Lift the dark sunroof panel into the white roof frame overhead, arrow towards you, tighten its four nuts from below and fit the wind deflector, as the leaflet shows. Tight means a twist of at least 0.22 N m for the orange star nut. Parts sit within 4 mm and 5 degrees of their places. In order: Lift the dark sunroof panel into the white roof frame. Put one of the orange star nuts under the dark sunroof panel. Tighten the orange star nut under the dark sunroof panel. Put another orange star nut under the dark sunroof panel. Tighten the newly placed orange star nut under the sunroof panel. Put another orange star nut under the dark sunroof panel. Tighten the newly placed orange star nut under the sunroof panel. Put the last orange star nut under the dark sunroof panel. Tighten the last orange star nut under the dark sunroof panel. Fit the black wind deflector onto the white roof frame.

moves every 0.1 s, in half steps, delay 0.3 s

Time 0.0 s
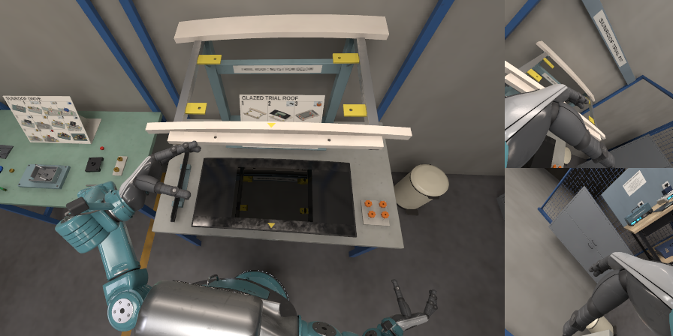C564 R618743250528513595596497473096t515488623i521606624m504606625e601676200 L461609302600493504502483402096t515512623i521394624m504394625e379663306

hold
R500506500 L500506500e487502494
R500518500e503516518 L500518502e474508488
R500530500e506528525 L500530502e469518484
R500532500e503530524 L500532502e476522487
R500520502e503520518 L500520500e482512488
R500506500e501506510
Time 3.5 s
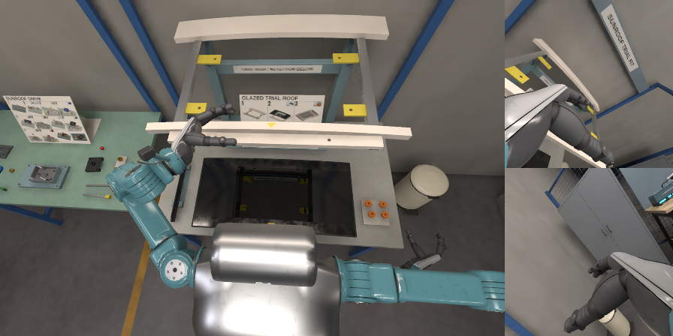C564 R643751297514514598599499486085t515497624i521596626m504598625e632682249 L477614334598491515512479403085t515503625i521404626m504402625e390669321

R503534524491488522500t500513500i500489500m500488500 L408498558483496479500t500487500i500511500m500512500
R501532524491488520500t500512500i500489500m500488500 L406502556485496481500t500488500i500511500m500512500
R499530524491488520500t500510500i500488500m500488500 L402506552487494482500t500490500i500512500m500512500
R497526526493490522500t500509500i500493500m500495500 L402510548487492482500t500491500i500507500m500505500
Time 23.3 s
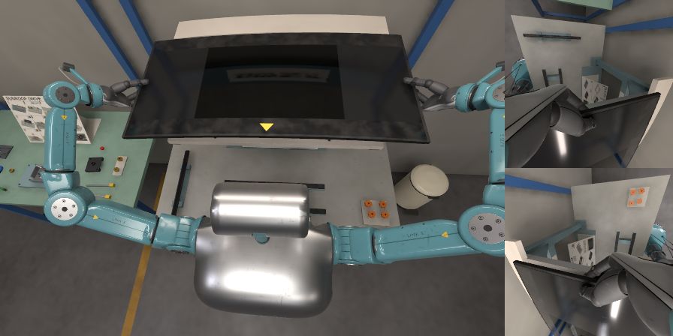C564 R597638380432498573498600501000t518544623i526558627m506557627e609632279 L408638394578500563501400498000t514453622i516440626m503441627e372646301

R510502550 L510502554
R505504540 L505504542
R503508532 L503508532
R501512524 L501512522
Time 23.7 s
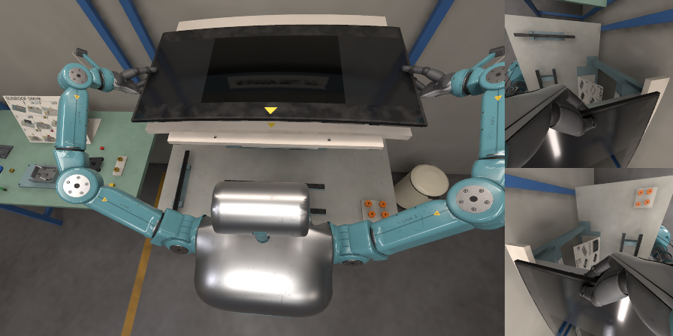C564 R600641395432499573498600500000t518544623i526558627m506557627e608634293 L411640410579501562502400499000t514453622i516440626m503441627e379642313

R500514514 L500516514
R500514504 L500514504
R500512494 L500512494502500498500
R500506490 L500506490
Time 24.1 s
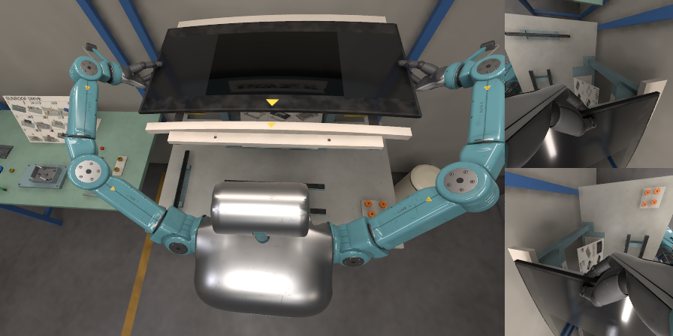C564 R601645403432498573498600501000t518544623i526558627m506557627e607636300 L412644418578501562502400499000t514453622i516440626m503441627e382643318

R500500490 L498500490
hold
hold
hold
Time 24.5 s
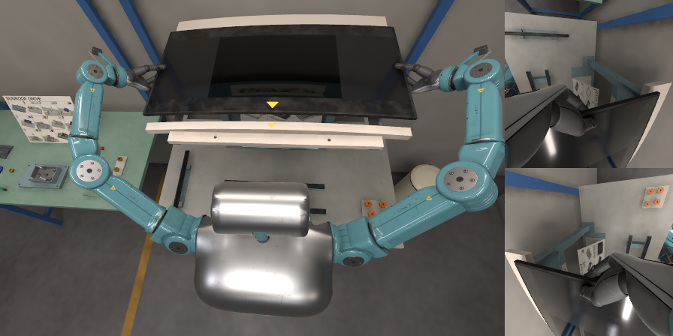C564 R601649404432498574498600501000t518544623i526558627m506557627e608637299 L412649419578500562501400498000t514453622i516440626m503441627e380645318

R500490492
hold
L500492492
R500492492 L500494492
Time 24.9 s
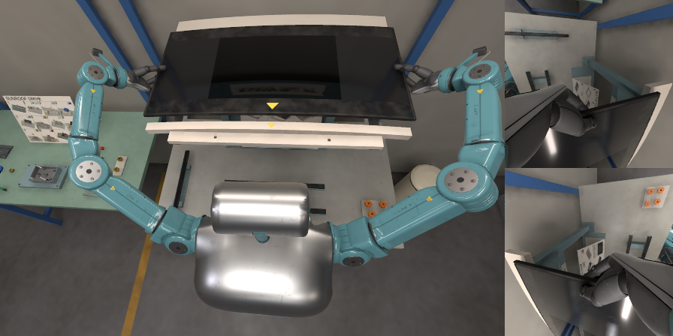C564 R601650404432498573498600501000t518544623i526558627m506557627e609637299 L412649419578500562501400498000t514453622i516440626m503441627e380645318

R498496490 L498496492
R498498490 L498498490
R498500490 L498500490
R500500490 L500500492
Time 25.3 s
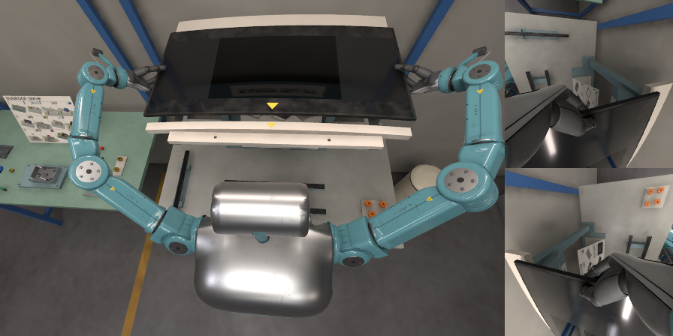C564 R601650404432498574498600501000t518544623i526558627m506557627e609637299 L412650419578500562501400498000t514453622i516440626m503441627e380645318

R500500492 L500500492
R500500492 L500500492
R498502492502500498500 L498500492
R498500492 L498500492
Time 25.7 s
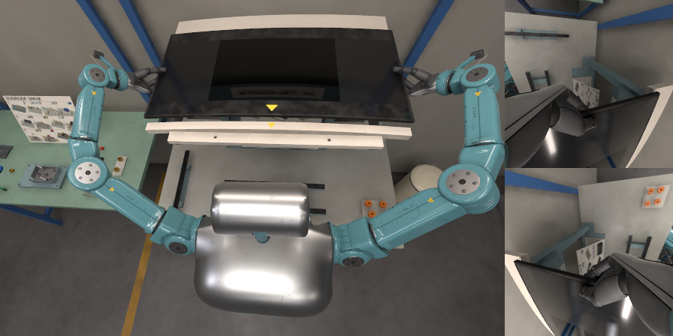C564 R601652403432498574498600501000t518544623i526558627m506557627e609638298 L412652419578500562501400498000t514453622i516440626m503441627e379646317

R500500492 L500502490
R500500492 L500500492
R500500492 L500500492
R500500492 L500500492
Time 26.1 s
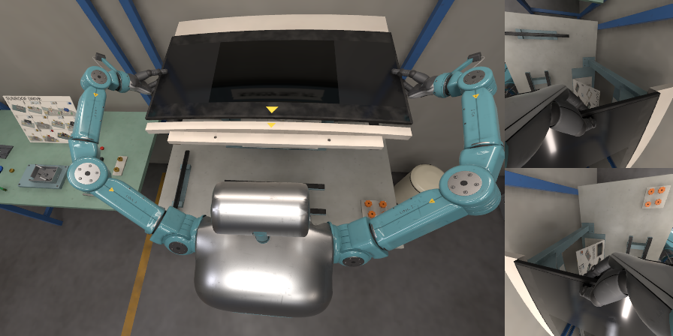C564 R601654403432498574498600501000t518544623i526558627m506557627e610638298 L411654419578500562501400498000t514453622i516440626m503441627e378647317

R500502492 L500500492
R500500492 L500500492
R500500492 L500500492
R500502492 L498502492
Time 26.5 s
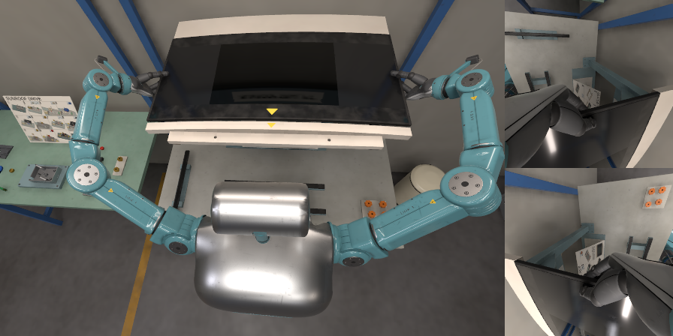C564 R601657403432498574498600501000t518544623i526558627m506557627e611639297 L412656419578500562501400498000t514453622i516440626m503441627e377648316

R498502492 L498504492
R500504492 L500504492
R500490496500500500500 L500490496500500500500
R500488496 L500488494
